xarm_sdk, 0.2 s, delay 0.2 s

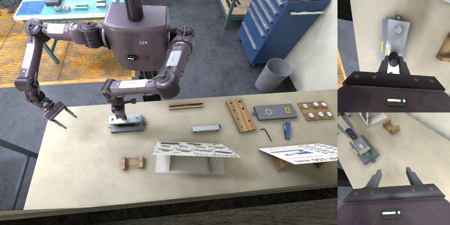R 391 -412 1018, 34 62 -71, 88 -48 0, 70. L 326 -118 983, 0 0 -100, 98 18 0, 27. Base. Camera 797 159 1922, -48 0 -88, -3 100 2
right.set_servo_cartesian([391.0, -412.4, 1017.9, -179.9, -45.0, 61.4])
right.set_gripper_position(541)
left.set_servo_cartesian([326.2, -117.7, 983.3, -180.0, 0.2, 100.5])
left.set_gripper_position(206)
base.move(0.0, 0.0, 0.0)

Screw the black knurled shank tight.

right.set_servo_cartesian([390.8, -412.4, 1017.9, -180.0, -45.0, 61.4])
left.set_servo_cartesian([325.9, -117.9, 983.7, -180.0, -0.1, 50.9])
left.set_gripper_position(0)
